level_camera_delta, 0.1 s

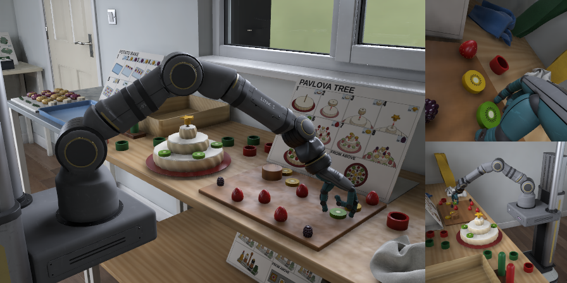R 300 490 915, 0 100 0, 88 0 -47, 32, tips 12 9 104, 12 70 105, 5 37 62. Base. Camera 515, 0 32 95, 100 1 0

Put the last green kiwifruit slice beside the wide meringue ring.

R500501499500500500497t500504500i500497500m500500500 B500500500
